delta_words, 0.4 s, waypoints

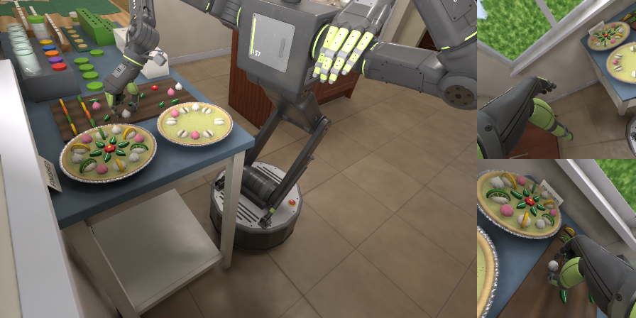R -308 450 675, -1 100 0, -70 -1 -71, 19, tips 15 23 124, 15 71 125, 7 44 74, -10 40 66, -21 39 60. L 210 194 506, 0 100 0, 69 0 73, 96, tips 15 12 123, 21 -106 124, 4 -106 125, -13 -107 122, -28 -104 102. Base. Camera 1339, 5 68 74, 100 -8 0

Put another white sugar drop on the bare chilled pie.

R down 4 tipaway 0 close 8t500505500i500494500m500500500r500500500l500500500 L right 0 tipaway 0 B499500500
